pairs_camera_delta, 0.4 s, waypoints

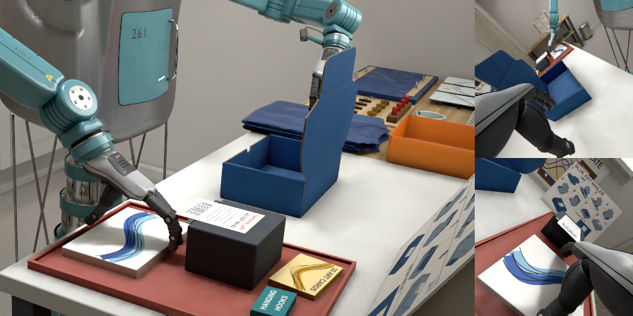R -165 123 1020, -6 95 31, 91 17 -37, 96, tips 15 -32 111, 21 126 111, 4 127 112. L 183 -113 1467, -9 94 32, 25 -29 92, 75, tips 15 -2 124, 22 -91 125, 4 -92 125. Base. Camera 1281, 9 -94 -32

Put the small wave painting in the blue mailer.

R: position x=+0 y=+3 z=+2 rotation rx=+0.0 ry=-0.8 rz=+0.1 thumb thumb_x=+0 thumb_y=-1 thumb_z=-1 index index_x=+0 index_y=+0 index_z=+0 middle middle_x=+1 middle_y=+0 middle_z=+0 | L: position x=+1 y=+0 z=+0 grip=+1 thumb thumb_x=+0 thumb_y=+0 thumb_z=+0 index index_x=+0 index_y=+0 index_z=+0 middle middle_x=+0 middle_y=+0 middle_z=+0 | base forward=-1 left=+0 turn_left=+0.0
